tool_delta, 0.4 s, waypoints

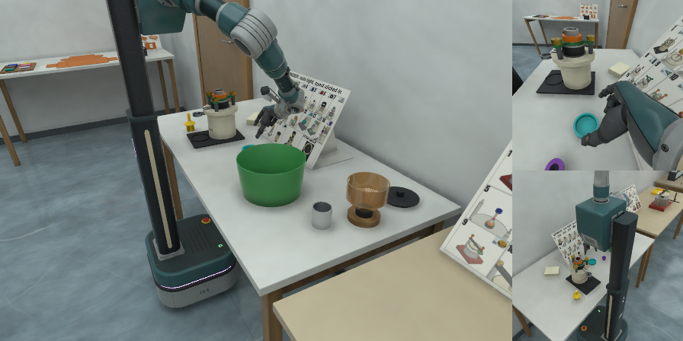R -15 495 1245, -57 82 3, -8 -9 99, 61, tips 15 -5 124, 15 98 125, 6 43 74, -10 41 66, -21 39 60. Base. Camera 1333, -2 48 88, 100 4 0

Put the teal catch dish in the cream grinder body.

R471494541500507519500t500500500i500500500m499500500r500500500l500500501 B500500500
